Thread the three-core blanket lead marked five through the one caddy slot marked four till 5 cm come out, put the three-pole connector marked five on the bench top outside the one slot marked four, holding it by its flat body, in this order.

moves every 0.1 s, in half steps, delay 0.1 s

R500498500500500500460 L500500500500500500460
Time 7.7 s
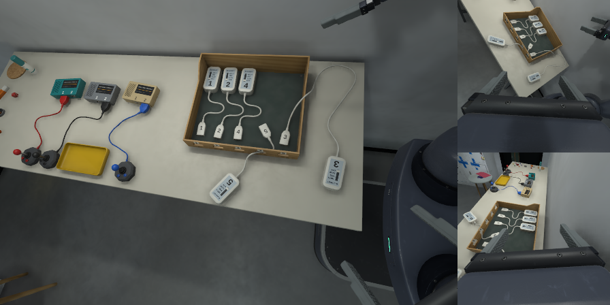C569 R533597369413549510501483598110e640542316 L537591247473566570571464561110e619548165

R495502489500494500460 L487504501502496504460
R486508476499486498460 L466510507507490510460
R477512460498478496500 L444516513512484516500
R468516446498470496500 L425522520514478520500
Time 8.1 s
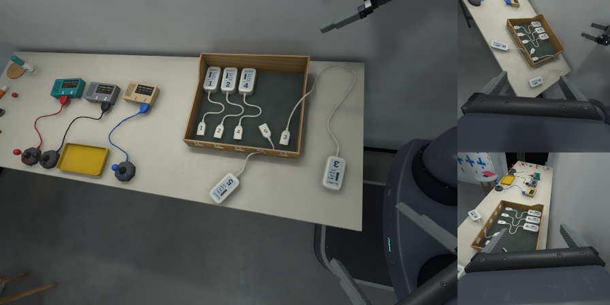C569 R530599364414550501491483598099e638542318 L529593249464561571569466564098e616547165

R463520436497464495460 L413528521511474524470
R460526428497460493460 L407532524509472524500
R462524429497460495500 L415532522507472523500
R468520438498464496500 L429530522505476520500
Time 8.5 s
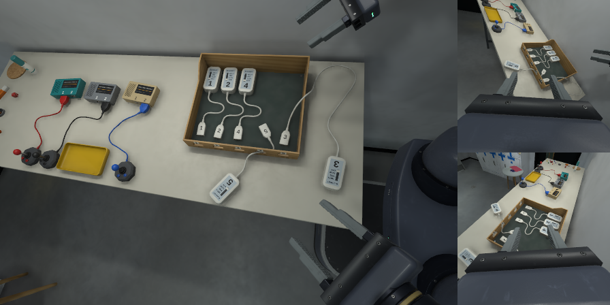C569 R522604351418553478466486593049e631542322 L512599254444549567561471573068e605544168

R474520444500468496500 L437528521503480516500
R470522441500466496500 L433532523501478515500
R468528436499460494500 L422540528500472513500
R467532440499456494500 L420548531499468512500e377514558
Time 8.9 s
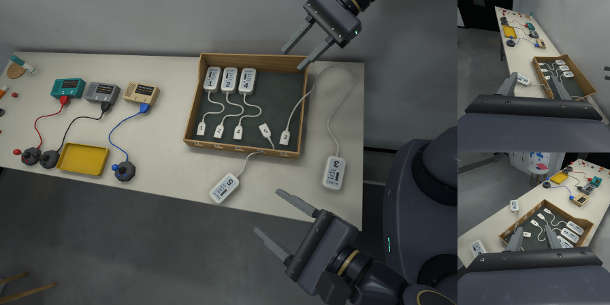C569 R515609338429556458442488581045e620542328 L497606259428541556551477583068e586542174

R467532445501454493500 L421554535500464509500e377524571
R471534458501454493500 L428558536500462504500
R477536471502456495500 L436562539499458498500
R482536484502458495500 L446564536498456492500
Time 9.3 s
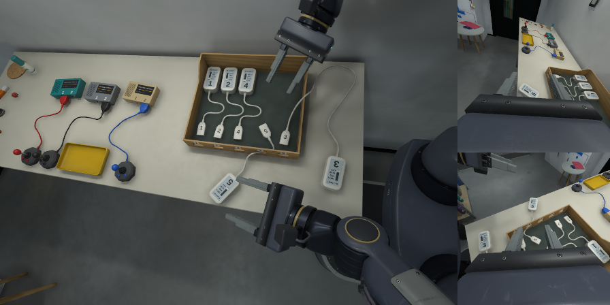C569 R507618327454560435415492553045e599548335 L478620268413538530524479595068e556549195

R483538492504456494500 L457566536498456486500
R483540497504454494500 L468564531498454481500
R484542499505454496500 L478558524498456477500
R487544500505454496500 L484554518497458475500
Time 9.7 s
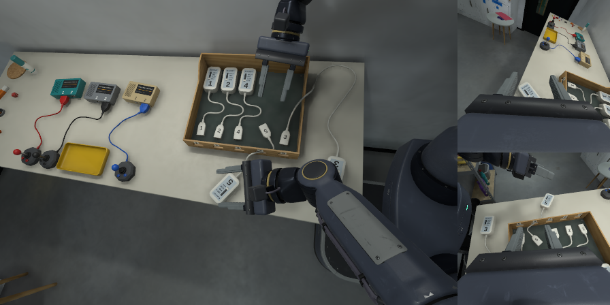C569 R503627327481564425402495520045e580558340 L470635275414551500488481597068e544558216

R488544499505456496500 L489550514497460475500
R488546499507458497500 L494546511499460474500
R491544500507460497500 L498538505499460474500
R493542499505462497500 L502532504500464476500
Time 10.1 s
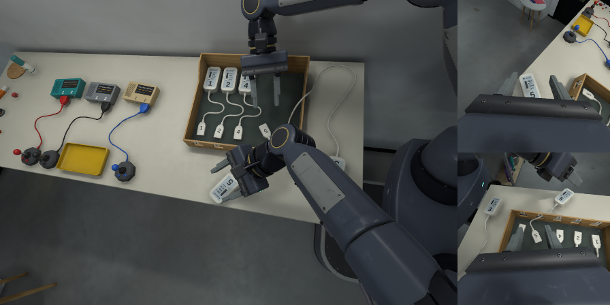C569 R501637327507567426401498488045e565570342 L468645277430566474456488589068e538570229

R495540498504466498500 L501528502499468478500
R495538498504470498500 L502522499500472482500
R495540498504476498500 L503518501499476485500
R496542495504484500500 L502514499499480487500
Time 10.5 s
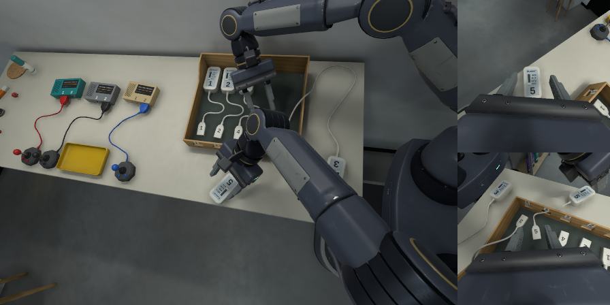C569 R499646327525569432406500466045e554582340 L468651278448575460436496577068e534580236

R494542496503492501500 L503512501499484489500
R496528495 L502506499
R499510498500498500500 L501500497502496499500
R503500496
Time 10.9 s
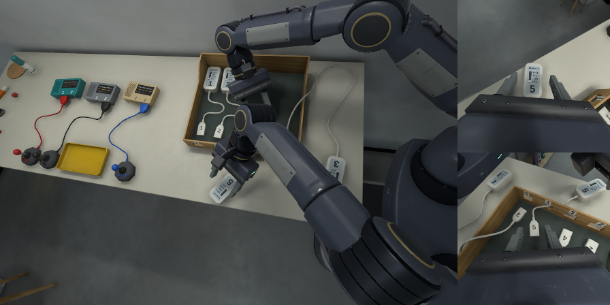C569 R498653327528569433408500461045e551586340 L468652278455578456430500572068e533584239

L499498498500500500500
hold
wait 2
L503498496
R503496496 L505496496
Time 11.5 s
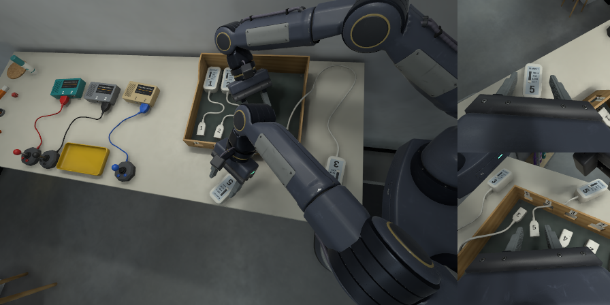C569 R498653327528569434408500461045e551586340 L468652278455578456430500572068e533584239

hold
hold
hold
R505518491500502500500 L498520496
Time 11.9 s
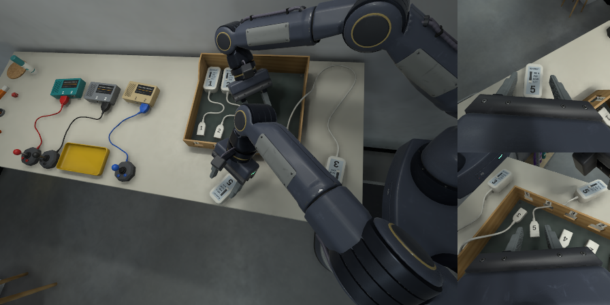C569 R498652327528569434408500461045e552586340 L468652278455578456430500572068e533584239

R508536485 L497540493
R507542486 L497546493
R505536491 L498538496
R505530496 L501532497
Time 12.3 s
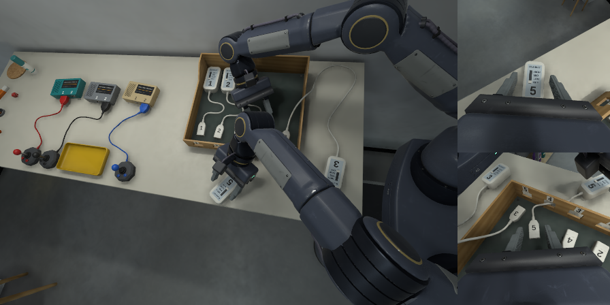C569 R499661324527569433407500462045e551587340 L467661277455578456430500572068e531588240

R504520498 L501522497
R501510497
L501502497
hold
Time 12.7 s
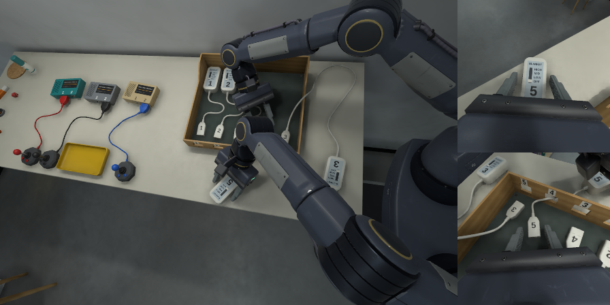C569 R499664324527569433407500462045e550589340 L467664277455578456430500572068e531589240

hold
R502498499502500499460 L502498499500500500460
R502498499502500499460 L502498499500500500460
R503498496501500502460 L502498499500500500460
hold
R501496497500500500465 L503498496500500500460
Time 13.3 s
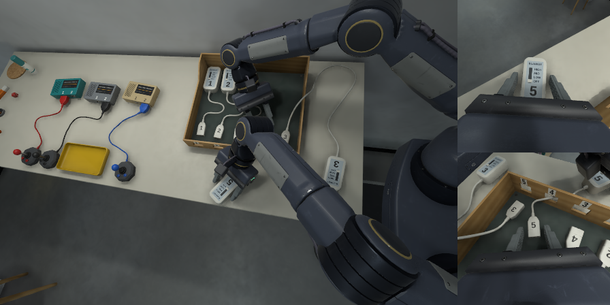C569 R499664324527570434407500462028e550588340 L467664277455578456430500572051e531590240

R502498499 L503498496500500500490
L501498497500500500490
L501498497500500500490
hold
hold
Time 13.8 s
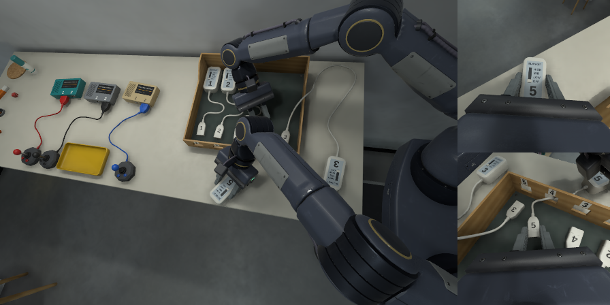C569 R499664324527570434407500462025e550588340 L467664277455578456430500572049e531590240

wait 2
R498494496500506500500 L498494492501500502500
R495488498500512500500 L496490486
R494484496498518501500 L493486481
R493484494498522501500 L494486478
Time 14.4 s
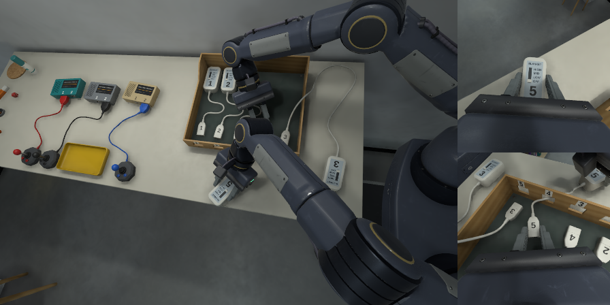C569 R498663324523569432405500468025e551587340 L466663275455578456430500572049e531588239

R494486492500526500500 L493484477
R495488489500530500500 L494484474
R497490484501534502500 L495490471
R500492480501534502500 L495494471
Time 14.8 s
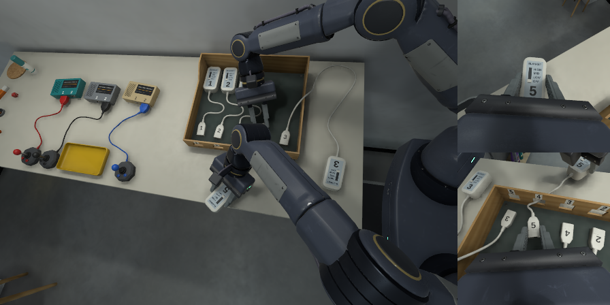C569 R497660322506569428400500492025e557579342 L464660270455578456430500572049e530585234

R502494477500530500500 L495498471
R503496474500526500500 L495498471
R505498473500520500500 L497498470
R505500473500516500500 L499498470500500500500
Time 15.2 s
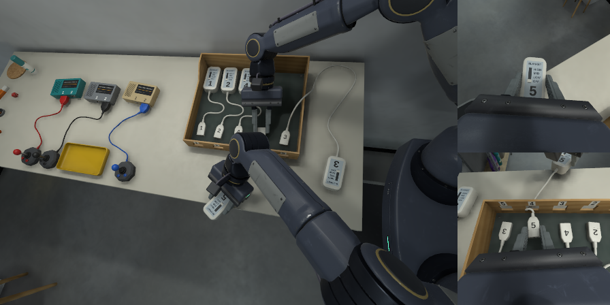C569 R497659318491569429401500512025e563572341 L464660265455578456430500572049e529582230

R505502473500512500500 L500498471
R501498479500508500500 L502498477
R501498488500504500500 L502498486
hold
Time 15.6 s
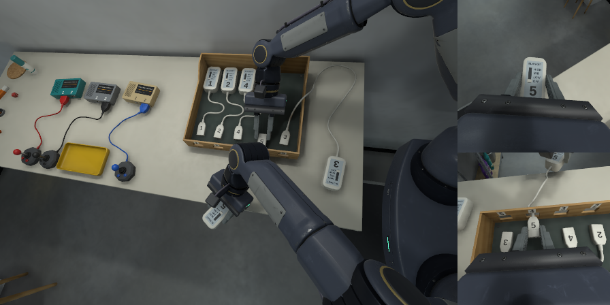C569 R497660314487569429402500519025e564569340 L463660260455578456430500572049e529581226

hold
hold
hold
R501496493 L506498489
R499496485 L509496476
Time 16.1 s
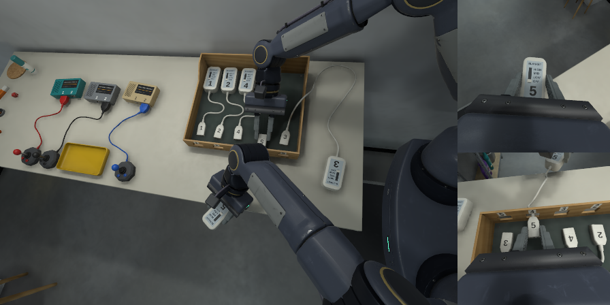C569 R497660314486569429402500519025e565569340 L463660260455578456430500572049e529580226

R498496481 L510496469
R498498481 L510496469
R498498481 L511496471
R498498481 L511496471
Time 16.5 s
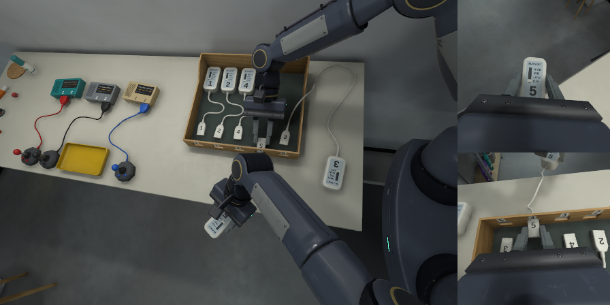C569 R496659310487569429402500519025e564569339 L465660253455578456430500572049e530576220

R499498485 L510498475
R501498488 L509498481
hold
R501498497 L502496495
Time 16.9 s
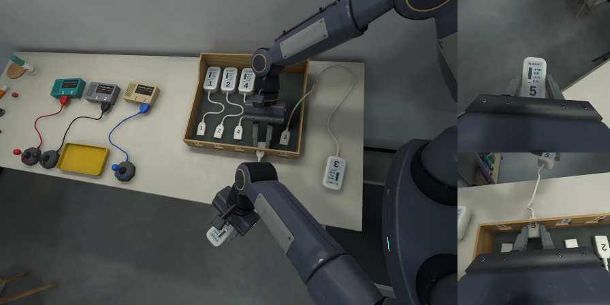C569 R496659307487569429402500519025e564568338 L467660249455578456430500572049e530574218

hold
hold
R502498499500502500519
hold
hold
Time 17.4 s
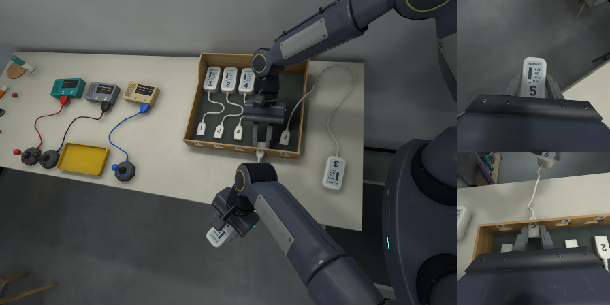C569 R496659307486569429402500519025e564568338 L467660248455578456430500572049e530574217

hold
hold
hold
hold
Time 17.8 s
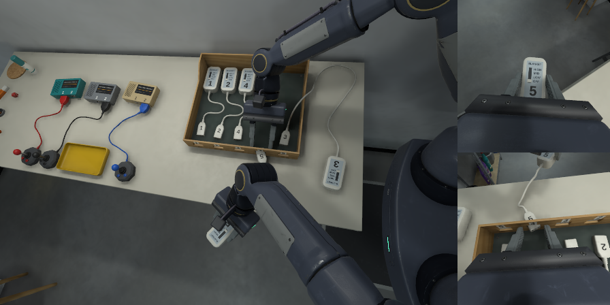C569 R496659307486569429402500519044e564568338 L467660248455578456430500572049e530574217

hold
hold
L499498494
L498496490
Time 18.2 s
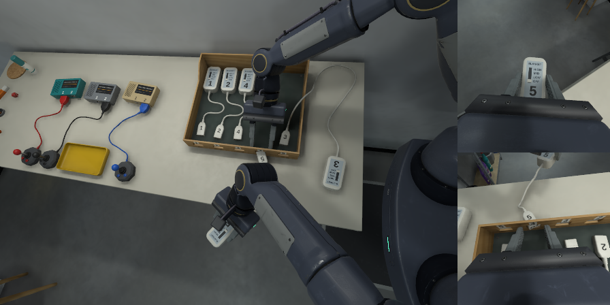C569 R496659307486569429402500519044e564568338 L467660248455578456430500572049e530574217

L499496487
L499496487
L497496488
L498494490
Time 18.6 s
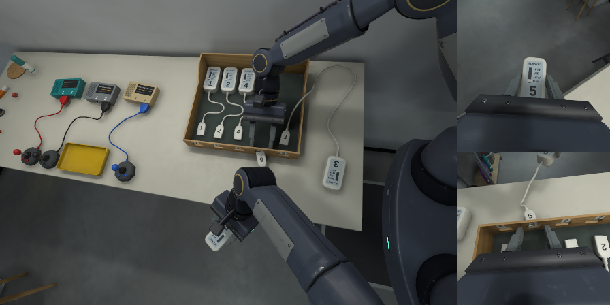C569 R496659307486569429402500519044e564568338 L466659246455578456430500572049e530573215

L499494489
L499496487
L497496488
L497494488
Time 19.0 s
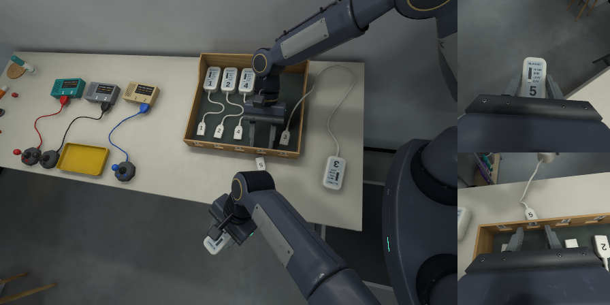C569 R496659307486569429402500519044e564568338 L465659244455578456430500572049e530573214

L499494487
L499496487
L497496488
L498496490
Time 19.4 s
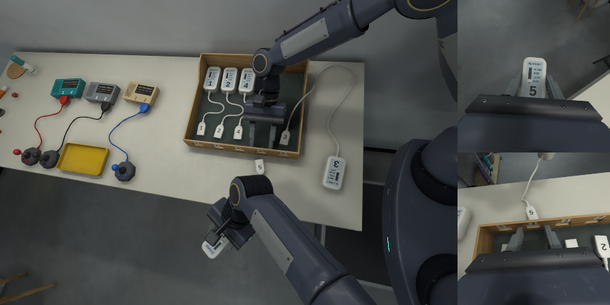C569 R496659307486569429402500519044e564568338 L464658241455578456430500572049e530572212

L499494489
L499494487
hold
hold
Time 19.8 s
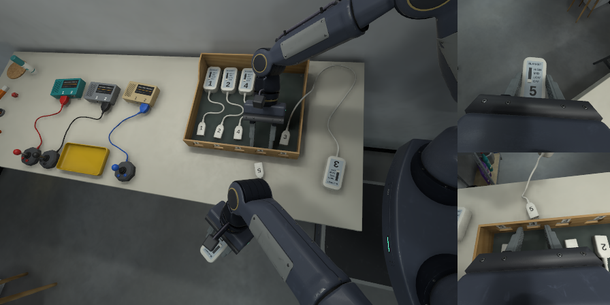C569 R496659307486569429402500519044e564568338 L463658239455578456430500572049e531571211

hold
hold
R503474507 L502476504501502502500
R508448516 L504452509499504503500
R516428525503506501500 L508434516497506504500
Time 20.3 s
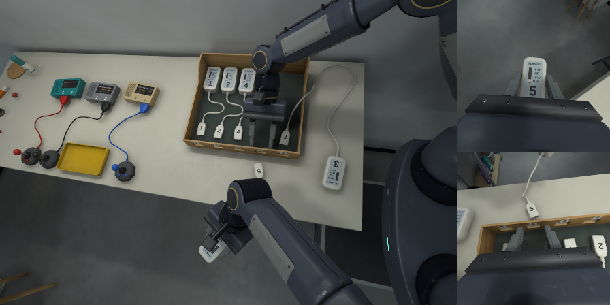C569 R497654309486569429402500519044e567565338 L463653240453577457432499573049e532569210

R529426533502514499500 L506426522497508504500
R547438533502522499500 L508418532497512504500
R557460531502528499500 L511420537495514504500
R561472531504532498500 L512422545494514507500
